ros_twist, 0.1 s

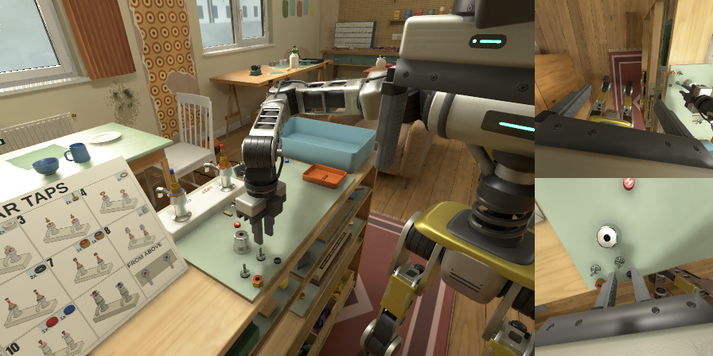R 362 -331 84, 0 -1 -100, -98 -18 0, 26. L 404 -1 390, 0 0 -100, 0 -100 0, 110. Base. Camera 649 60 513, -53 -68 -50, -78 63 -4

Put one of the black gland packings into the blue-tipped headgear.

right_twist: {linear: {x: -0.043, y: 0.085, z: -0.114}, angular: {x: 0.05, y: 0.02, z: 0.53}}
right_gripper: {position: 0.026}
left_twist: {linear: {x: 0.000, y: 0.000, z: 0.000}, angular: {x: 0.00, y: 0.00, z: 0.00}}
left_gripper: {position: 0.110}
cmd_vel: {linear: {x: 0.000, y: 0.000}, angular: {z: 0.00}}
